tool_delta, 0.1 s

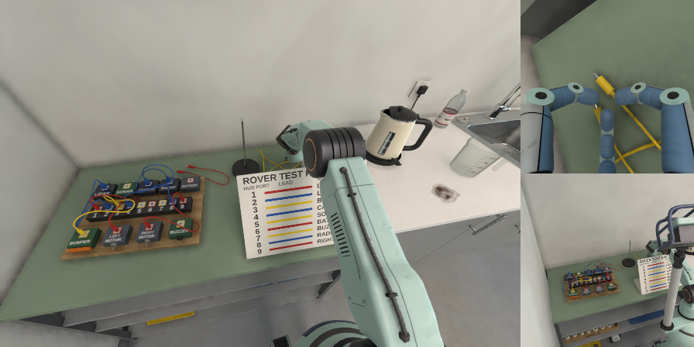R 194 674 717, 34 85 40, -53 53 -66, 22, tips 0 -19 132, 17 9 132, -16 9 132. Base. Camera 1554, 0 73 68, 100 0 0

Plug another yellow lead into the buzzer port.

R500502518500499500499t500500500i500500500m500500500 B500500500
